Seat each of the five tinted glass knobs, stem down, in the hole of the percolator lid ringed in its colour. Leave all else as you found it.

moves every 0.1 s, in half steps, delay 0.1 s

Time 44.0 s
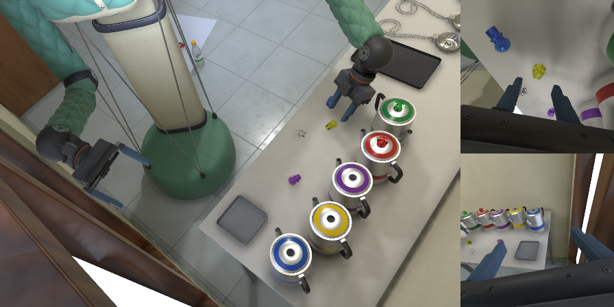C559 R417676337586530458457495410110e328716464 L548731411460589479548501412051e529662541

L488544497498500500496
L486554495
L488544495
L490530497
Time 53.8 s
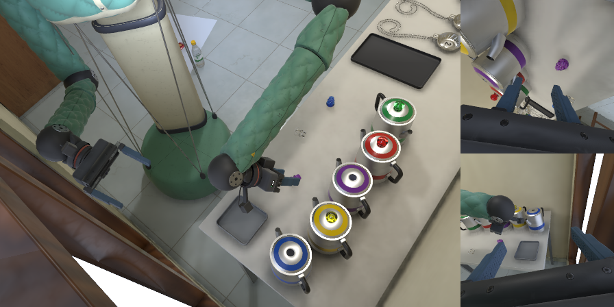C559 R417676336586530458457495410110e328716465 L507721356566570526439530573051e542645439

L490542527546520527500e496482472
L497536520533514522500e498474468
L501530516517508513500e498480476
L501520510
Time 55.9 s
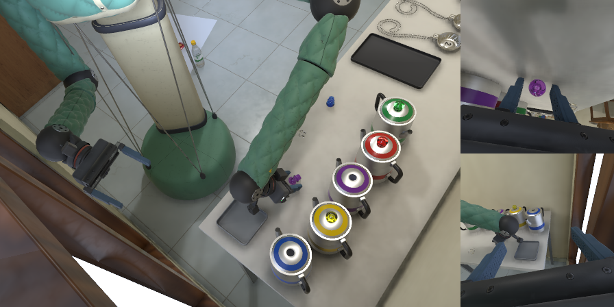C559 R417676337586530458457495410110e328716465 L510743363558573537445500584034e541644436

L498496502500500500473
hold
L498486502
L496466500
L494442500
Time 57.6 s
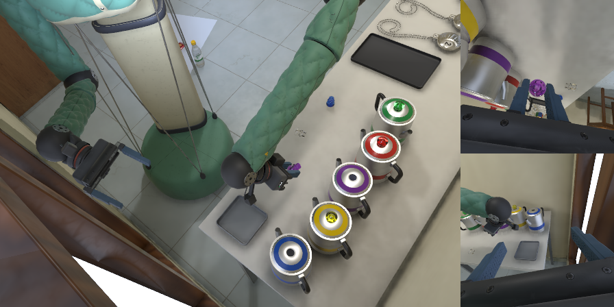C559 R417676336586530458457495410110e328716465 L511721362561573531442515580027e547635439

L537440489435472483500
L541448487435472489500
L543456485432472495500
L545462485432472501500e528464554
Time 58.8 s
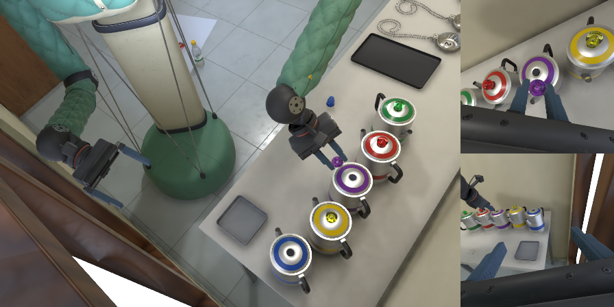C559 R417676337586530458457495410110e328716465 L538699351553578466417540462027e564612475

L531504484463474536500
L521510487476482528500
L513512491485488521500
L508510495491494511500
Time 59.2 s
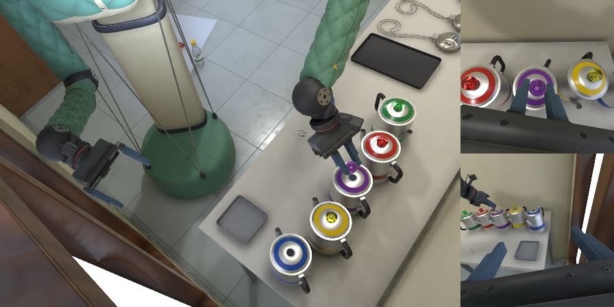C559 R417676337586530458457495410110e328716464 L546701348540579453421504439027e566606481

L504508496
L502504500
hold
L498496502
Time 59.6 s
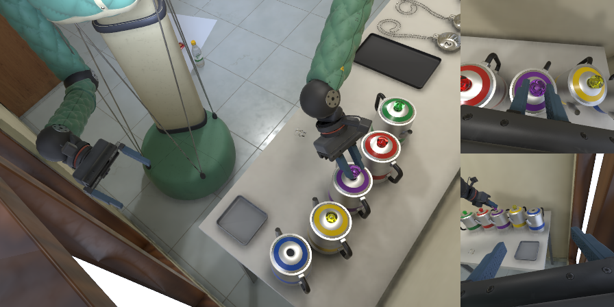C559 R417676336586530458457495410110e328716464 L547704347538579452422499438027e566607481

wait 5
L496496502
hold
hold
hold
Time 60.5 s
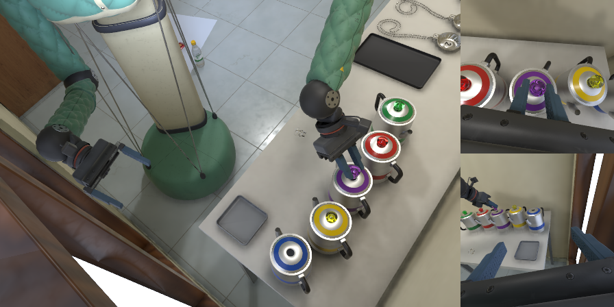C559 R417676336586530458457495410110e328716464 L547704347538579452422500438027e565607481

L498498502
L500500500
L500504500
L498506502
L496508504
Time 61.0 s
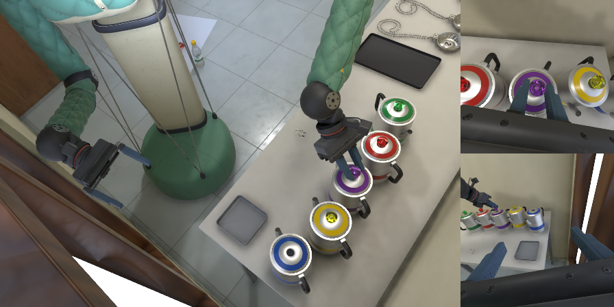C559 R417676336586530458457495410110e328716464 L547705346538579452422500438027e565608480

L496508502
L498508502
L498508502
L498506502
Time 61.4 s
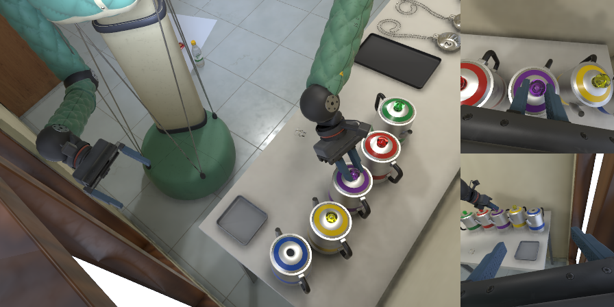C559 R417676337586530458457495410110e328716464 L547707347538579452422500438027e565609480

L498506502
L498506502
hold
hold
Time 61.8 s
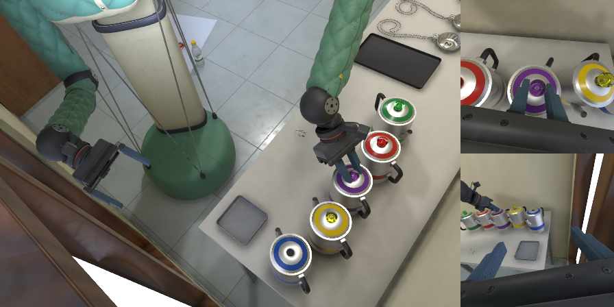C559 R417676337586530458457495410110e328716464 L547709347538579452422500438027e565610480

hold
L498498502500500500512
hold
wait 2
L495484508500500500512
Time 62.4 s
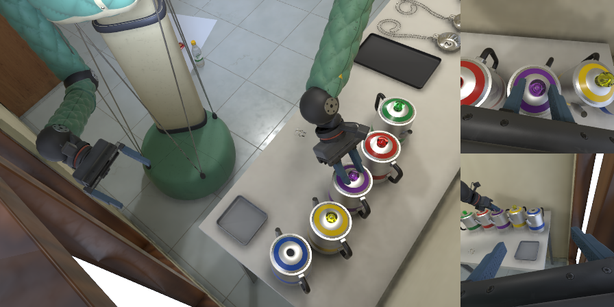C559 R417676336586530458457495410110e328716464 L547709346538579452422500438039e565610480

L489464519
L485452541508502495500
L483454565525508488500
L488468585543514483500
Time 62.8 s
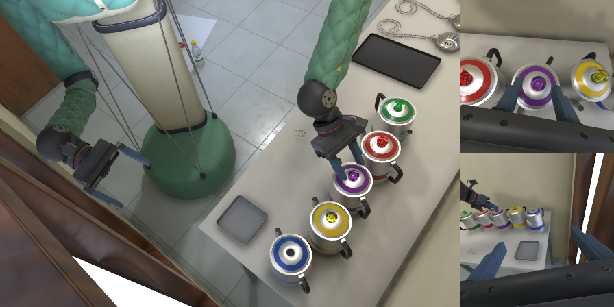C559 R417676337586530458457495410110e328716465 L545703352539580455421504439051e566603483

L493486598555518482500
L497502602561520484500
L499514604563520488500
L501522606565520494500
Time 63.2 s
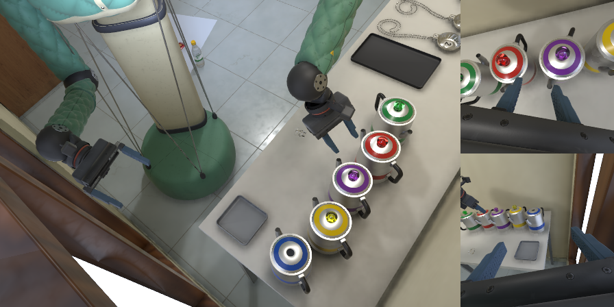C559 R417676337586530458457495410110e328716464 L544701372545588482416534457051e567599486

L501528604564518500500
L501532602564518506500
L501538602565520513500e497516486
L501540598563520518500
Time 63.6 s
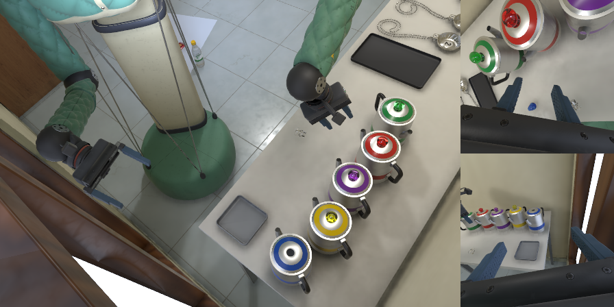C559 R417676337586530458457495410110e328716464 L544708393543589516411545488051e567600486

L501542596560518524500
L501546596558516528500
L502550592554516534500
L500552580546514535500
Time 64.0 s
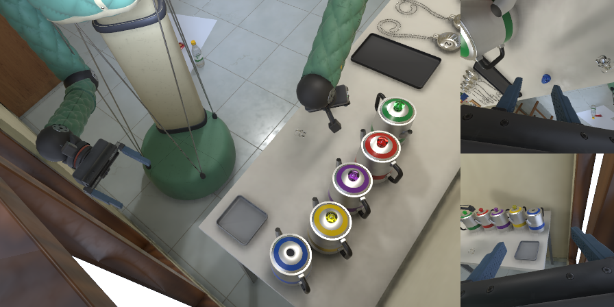C559 R417676336586530458457495410110e328716464 L545717411533583544406530514051e566602485

L499552570538512533500
L501542548524508524500
L502536534513504513500
L499524520
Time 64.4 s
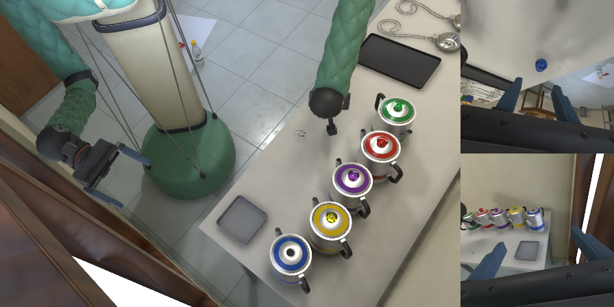C559 R417676337586530458457495410110e328716464 L545727425520575563404502527051e566607484

L499508508
hold
L498496502500500500500
hold
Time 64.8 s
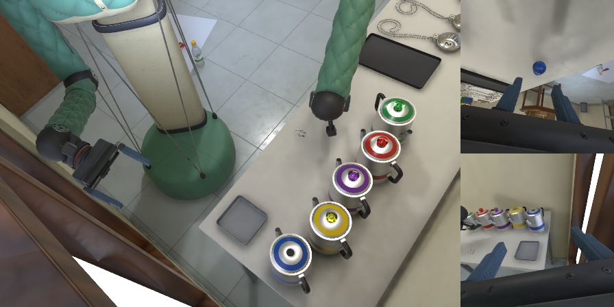C559 R417676337586530458457495410110e328716464 L545731427518574565404500527051e565609483

L500510506
L503532514
L505546520500500500496
L503546520
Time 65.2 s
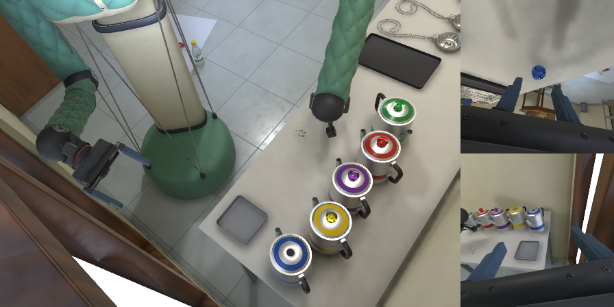C559 R417676337586530458457495410110e328716464 L546736429518574565404500527051e565610483

L501534514
L499522510
L502508506
L500502504
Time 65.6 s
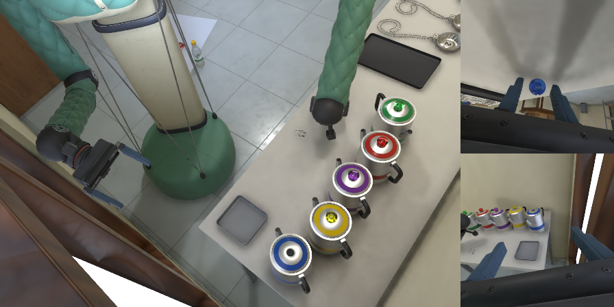C559 R417676336586530458457495410110e328716464 L547743431518574565404500527047e564615482

hold
hold
L498496502500502500460
L498496502500502500460
L498496502500500498460
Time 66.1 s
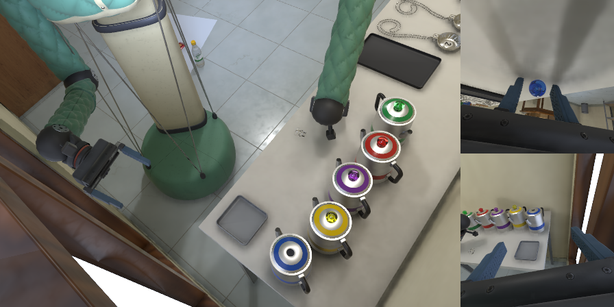C559 R417676337586530458457495410110e328716464 L547743431519574565404500528032e564615482

L498496502500500498468
L498498502500500500500
hold
L498486500
L496466500
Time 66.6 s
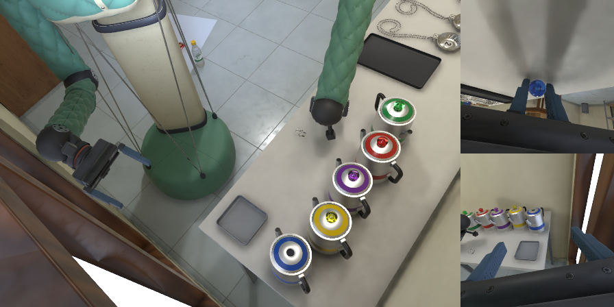C559 R417676337586530458457495410110e328716464 L547743431519573565404500528027e564615482

L496442498
L496420496
L496428496
L498460500
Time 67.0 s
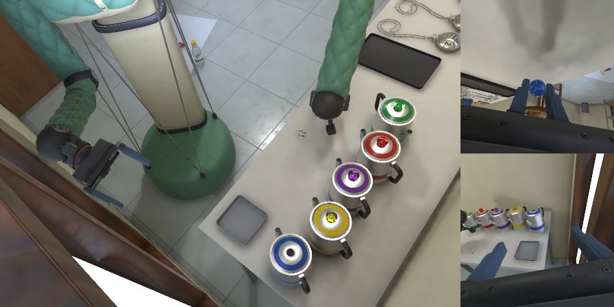C559 R417676337586530458457495410110e328716464 L546731430519574565404500528027e566606486

hold
hold
hold
L498496502
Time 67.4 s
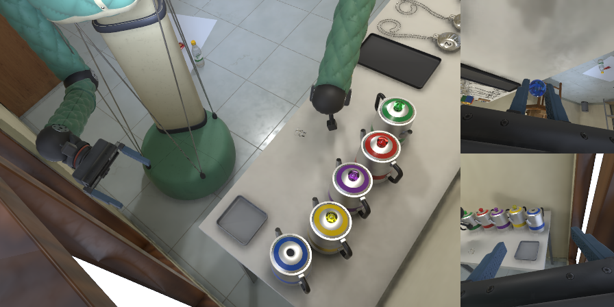C559 R417676336586530458457495410110e328716464 L546728430519573565404500528027e566606486

L496492502498500500500
L494474496492498497500
L493456483484496493500
L485440459475494490500
